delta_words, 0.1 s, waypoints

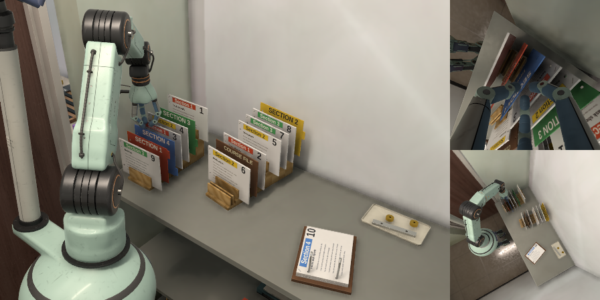R -270 746 1382, 2 100 2, 61 -3 80, 18, tips 0 -17 146, 14 8 146, -15 8 146. Base. Camera 949, 0 53 85, 100 0 0

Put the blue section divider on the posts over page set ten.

R right 2 down 17 away 4 tipaway 0 open 1t500501500i500500500m500500500 B500500500
